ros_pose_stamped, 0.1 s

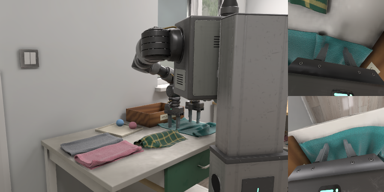R 642 -111 17, 0 0 -100, -83 -56 0, 47. L 537 54 17, 0 0 -100, 83 56 0, 47. Base. Camera -784 442 410, 98 -16 -15, -16 -99 0
right_pose: {position: {x: 0.6421, y: -0.1108, z: 0.0173}, orientation: {x: -0.883, y: 0.469, z: 0.001, w: 0.001}}
right_gripper: {position: 0.0471}
left_pose: {position: {x: 0.5366, y: 0.0535, z: 0.0170}, orientation: {x: -0.469, y: -0.883, z: 0.000, w: 0.002}}
left_gripper: {position: 0.0472}
base: {forward: 0.0000, left: 0.0000, turn_left: 0.000}

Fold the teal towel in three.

right_pose: {position: {x: 0.6423, y: -0.1108, z: 0.0156}, orientation: {x: -0.883, y: 0.469, z: 0.001, w: 0.002}}
left_pose: {position: {x: 0.5362, y: 0.0534, z: 0.0163}, orientation: {x: -0.469, y: -0.883, z: -0.001, w: 0.002}}
